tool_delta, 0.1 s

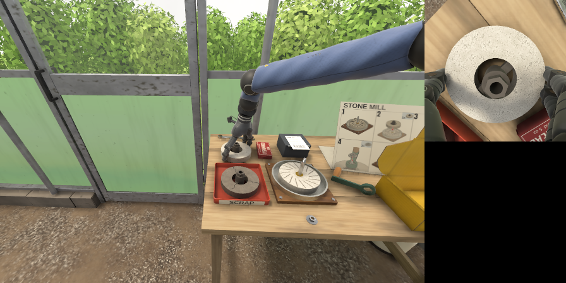R 119 504 705, -11 99 12, 73 -1 68, 142, tips 0 -84 177, 15 81 179, -15 80 179. Base. Head 7 32. Camera 1330, 0 54 84, 100 0 0

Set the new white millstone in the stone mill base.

R503500480500500500485t500523504i500483503m500482503 B500500500
